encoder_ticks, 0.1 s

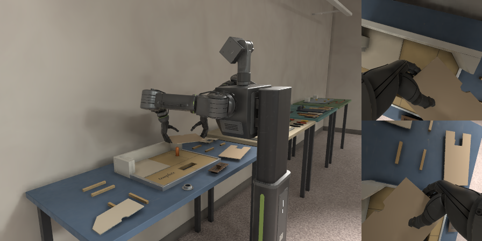R joints 111 44 -124 128 -93 55 21, 420 -98 131, 36 65 -67, -34 -57 -75, 61, tips 13 3 105, 17 76 105, 3 76 105, -10 77 102, -23 78 91. L joints 96 28 -108 88 -69 70 -66, 493 29 132, -42 -67 -61, -29 -54 79, 62, tips 13 -2 105, 18 -77 105, 3 -77 105, -11 -77 102, -23 -78 91. Torso joints 766. Base. Camera -541 1160 527, 64 -74 -19, -76 -65 -2
3316,2552,639,3507,993,2678,2285,61,13,3,105,17,76,105,3,76,105,-10,77,102,-23,78,91,3140,2363,825,3052,1264,2846,1301,62,13,-2,105,18,-77,105,3,-77,105,-11,-77,102,-23,-78,91,766,0,0,2048

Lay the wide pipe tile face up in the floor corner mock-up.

3297,2445,672,3560,902,2687,2657,61,13,2,105,18,75,105,3,76,105,-10,77,102,-23,79,91,3163,2332,774,2973,1324,2882,1066,62,13,-2,105,18,-76,105,3,-77,105,-10,-76,103,-24,-78,91,766,0,0,2048
